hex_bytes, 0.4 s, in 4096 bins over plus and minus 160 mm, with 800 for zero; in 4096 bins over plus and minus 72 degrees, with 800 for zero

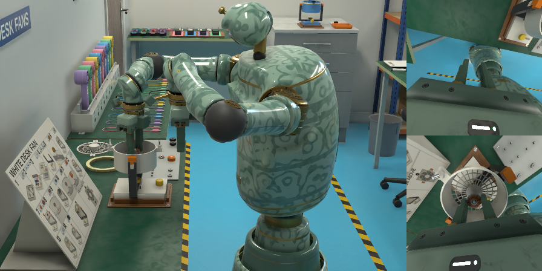R -203 655 1711, 0 100 0, 50 0 86, 31. L -54 566 1513, 1 100 1, 1 -1 100, 26. Base. Camera 807, 0 33 94, 100 -1 0

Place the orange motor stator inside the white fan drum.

807804930800800800FCE800800800800800800C33800800800
